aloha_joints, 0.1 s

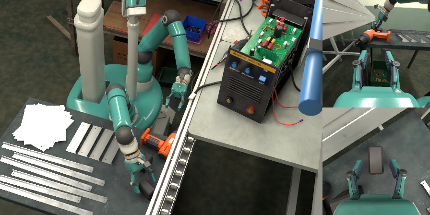R joints 61 10 58 9 65 -34, 340 -709 728, 48 -31 -82, -54 -84 0, 70. L joints -40 29 121 116 54 29, 339 -240 710, -1 -100 0, -100 1 0, 48. Torso joints 66. Camera 581 -1707 2342, -13 66 -74, 96 27 6
[-0.698, 0.504, 2.115, 2.022, 0.935, 0.501, 0.50, 1.058, 0.174, 1.004, 0.151, 1.136, -0.585, 0.73, 0.066]

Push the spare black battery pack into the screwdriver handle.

[-0.698, 0.504, 2.115, 2.022, 0.936, 0.501, 0.50, 1.052, 0.194, 1.021, 0.148, 1.095, -0.583, 0.73, 0.066]
